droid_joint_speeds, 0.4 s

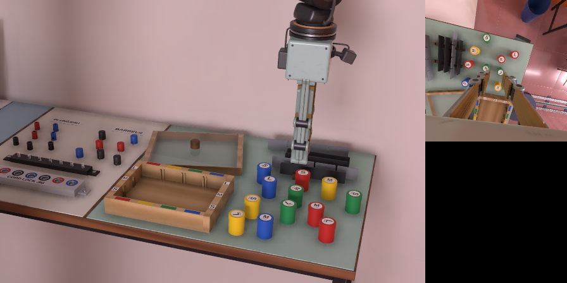R joints -30 44 99 -1 39 37, 718 399 167, -1 -2 -100, -10 -99 2, 40. Torso joints 166. Base. Camera 677 -787 740, -11 89 -43, 99 13 2

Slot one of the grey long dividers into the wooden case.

[-0.19, 0.26, -0.41, 0.01, 0.14, 0.26, 0.93, 0.000, 0.000, 0.000, 0.000]
